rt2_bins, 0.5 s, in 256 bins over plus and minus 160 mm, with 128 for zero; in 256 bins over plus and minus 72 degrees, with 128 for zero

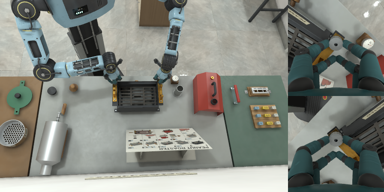R 327 -25 959, 0 0 -100, 94 35 0, 21, tips 18 -19 131, 19 19 131, -19 6 127, -19 -6 127. L 481 231 959, 0 -1 -100, -10 99 -1, 21, tips 18 19 130, 19 -19 130, -19 -5 126, -19 6 126. Base. Camera 803 -208 2026, -25 25 -93, 55 83 8

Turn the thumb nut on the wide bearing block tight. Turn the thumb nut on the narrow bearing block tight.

0 116 131 128 128 128 44 241 128 128 128 128 128 128 128 128 128 128 128 128 123 117 128 128 127 44 239 128 128 128 128 128 128 128 128 128 128 128 128 128 128 128
